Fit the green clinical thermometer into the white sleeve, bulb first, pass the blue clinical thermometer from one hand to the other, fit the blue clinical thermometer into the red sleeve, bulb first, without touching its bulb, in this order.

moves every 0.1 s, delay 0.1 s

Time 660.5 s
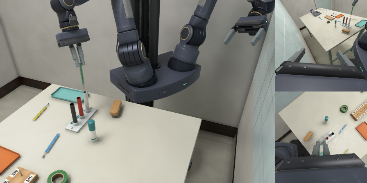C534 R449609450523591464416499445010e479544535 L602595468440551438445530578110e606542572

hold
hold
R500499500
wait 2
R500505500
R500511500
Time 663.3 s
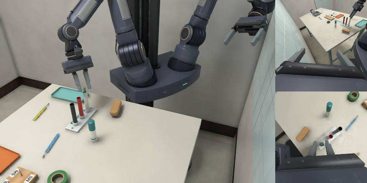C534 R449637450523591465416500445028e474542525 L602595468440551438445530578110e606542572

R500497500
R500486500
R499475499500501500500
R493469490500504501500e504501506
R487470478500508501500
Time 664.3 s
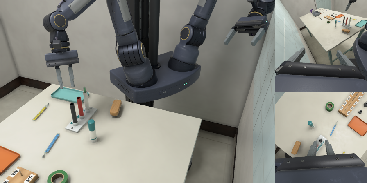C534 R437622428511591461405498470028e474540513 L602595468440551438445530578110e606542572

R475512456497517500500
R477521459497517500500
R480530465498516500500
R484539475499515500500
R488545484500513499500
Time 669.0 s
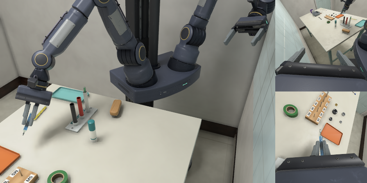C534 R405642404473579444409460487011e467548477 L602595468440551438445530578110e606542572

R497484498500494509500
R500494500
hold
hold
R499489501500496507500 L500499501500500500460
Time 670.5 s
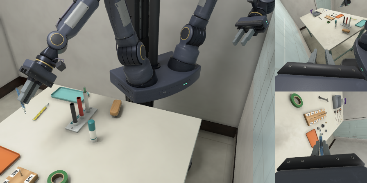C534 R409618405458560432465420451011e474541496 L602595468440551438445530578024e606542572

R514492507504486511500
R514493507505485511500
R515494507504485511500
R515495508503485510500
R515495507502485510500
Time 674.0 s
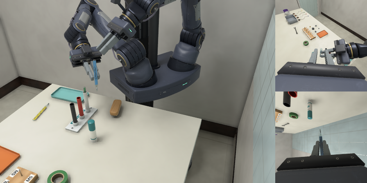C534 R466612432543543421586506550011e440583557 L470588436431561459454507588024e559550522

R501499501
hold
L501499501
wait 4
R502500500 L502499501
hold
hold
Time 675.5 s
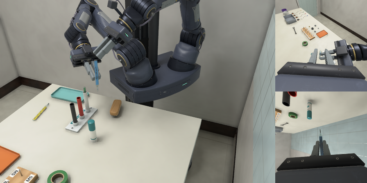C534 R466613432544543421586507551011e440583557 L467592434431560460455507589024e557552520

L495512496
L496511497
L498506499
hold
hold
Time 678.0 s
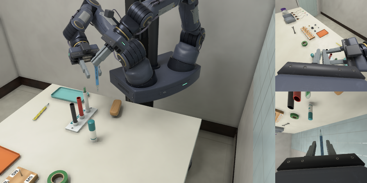C534 R463611437543544421586507551034e443585560 L465598432431560460455507589008e555555517

R461496527505500501500 L474509509503507499500
R457497527506499502500 L464512513504509499500
R458497526505499502500 L463513514504510498500
R459497526505499502500 L466513514504509498500
R465498522505499501500 L476513510503506499500
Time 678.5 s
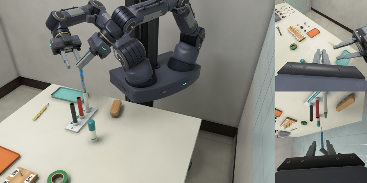C534 R441610452543551425585505552034e447589567 L448604438428565475469503595008e545564511

R475498516504499501500 L488513506502504500500
R485498510503500501500 L496510503
R494499504 L500505500
L500502500
hold
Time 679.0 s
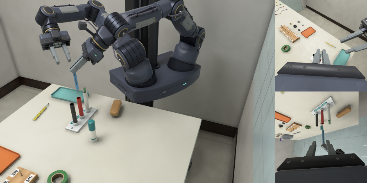C534 R431609458542555428585504553034e446588566 L442609440427566480474500596008e539570509

hold
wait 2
L502505501
L502510501
L502513500
L501514500
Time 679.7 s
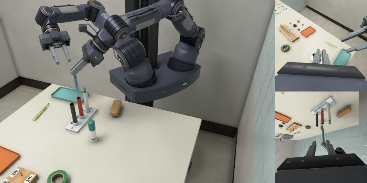C534 R430609458542556428585504553034e446588566 L442612440427566480474500596008e540570508

L501515501
L501515501
L501518500
L501523500
L502526500
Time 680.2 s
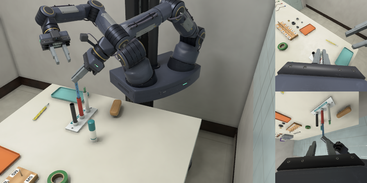C534 R430609458542556428585504553034e446588566 L442620440427566480474500596008e540572507

L502527501
L501524501
L501520501
L501516500
L501511500
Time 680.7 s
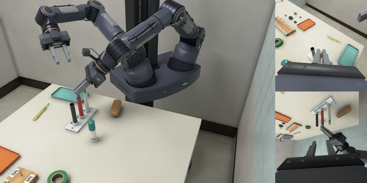C534 R430609458542556428585504553034e446588566 L442634440427566480474500596008e540575504

hold
hold
hold
L501500501500500500516
hold
hold
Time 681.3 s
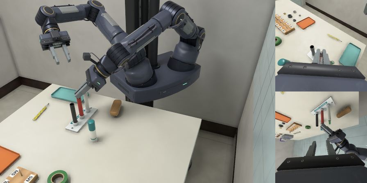C534 R430609458542556428585504553034e446588566 L442637440427566480474500596008e540576503

L501499500
hold
hold
L503492501
L507479502
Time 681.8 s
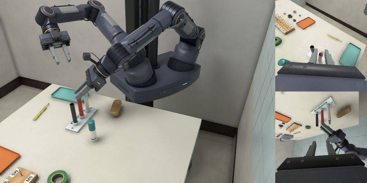C534 R430609458542556428585504553034e446588566 L442637440427566480474500596024e540576503

L512468505
L517462509
L522464516
L528468523
L528474526
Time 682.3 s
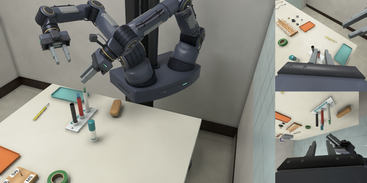C534 R430609458542556428585504553034e446589566 L451620446427566480474500596024e547564509

L523481521
L514490513
L507496506
hold
hold
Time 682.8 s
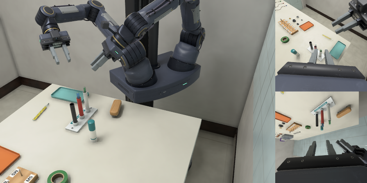C534 R430609458542555428585504553034e446589566 L459613453427566480473500596024e557554517

hold
hold
hold
hold
hold
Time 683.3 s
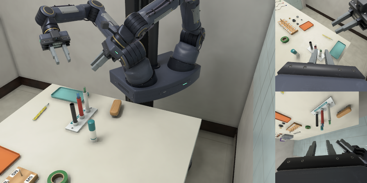C534 R430609458542556428585504553034e446588566 L459613453427566480474500596024e557554517

hold
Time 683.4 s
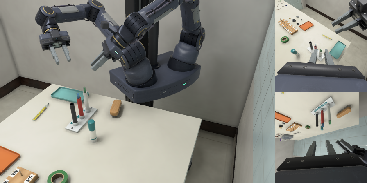C534 R430609458542556428585504553034e446588566 L459613453427566480474500596024e557554517

hold
hold
hold
hold
hold
L501499500
done
